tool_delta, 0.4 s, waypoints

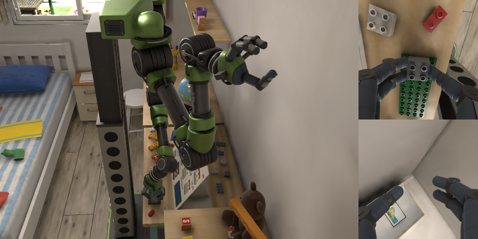R 182 300 599, 40 -53 -75, -52 -80 29, 44, tips 0 -31 146, 12 29 146, -12 29 146. L -98 1265 1020, 2 100 0, -100 2 -8, 26, tips 0 21 144, 12 -22 146, -12 -22 146. Base. Camera 1305, 1 61 80, 100 -2 0

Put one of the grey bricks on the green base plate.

R500501500500500500501t500501499i500500500m500500500 L495501507500500503485t500482494i500519493m500519493 B500500500
